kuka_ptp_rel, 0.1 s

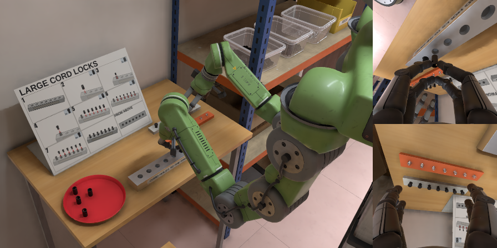R joints -1 -2 47 79 137 126 44, 591 -187 105, 39 2 -92, -6 100 0, 126, tips 18 -74 147, 18 74 147, -18 74 147, -18 -74 147. L joints -14 9 14 103 150 133 7, 527 9 81, 25 -38 -89, 83 56 0, 8, tips 18 11 147, 18 -13 147, -18 -5 146, -18 6 145. Torso joints 675. Base. Camera -24 780 943, 42 -64 -64, -81 -58 4

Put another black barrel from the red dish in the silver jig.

L: PTP_REL {A1 -0.01, A2 -0.28, A3 -0.68, A4 -0.07, A5 1.14, A6 -1.92, A7 0.66}
L: GRIP(0.0)
